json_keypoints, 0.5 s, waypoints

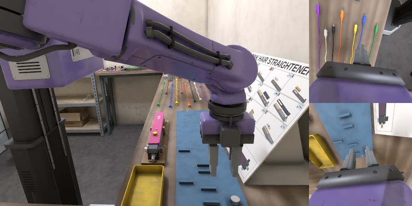R 520 -290 70, 0 0 -100, 100 -2 0, 32. L 403 414 122, -1 -34 -94, -100 2 0, 0. Base. Camera 423 -661 348, -10 94 -32, 99 9 -7
{"right": {"points": [520.6, -290.9, 190.2, 494.2, -289.7, 70.3, 546.2, -290.9, 70.1]}, "left": {"points": [404.0, 455.2, 234.3, 393.3, 414.5, 121.5, 413.3, 414.1, 121.5]}, "base": [0.0, 0.0, 0.000]}

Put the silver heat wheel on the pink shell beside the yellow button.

{"right": {"points": [542.4, -316.8, 160.7, 516.5, -316.9, 40.7, 568.5, -317.8, 40.8]}, "left": {"points": [403.4, 455.2, 234.2, 393.0, 414.2, 121.4, 413.1, 413.8, 121.5]}}
